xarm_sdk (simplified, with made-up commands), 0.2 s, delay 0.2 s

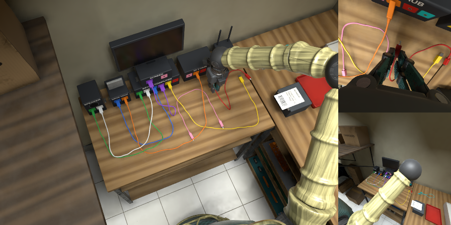R 736 -278 84, -1 0 -100, 2 -100 0, 11. Camera 206 136 1320, 36 -13 -92, -36 -93 -1
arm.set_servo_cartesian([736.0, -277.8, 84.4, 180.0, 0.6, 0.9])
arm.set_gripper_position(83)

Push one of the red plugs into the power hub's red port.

arm.set_servo_cartesian([786.8, -275.9, 64.2, 180.2, 0.3, 0.7])
arm.set_gripper_position(1)
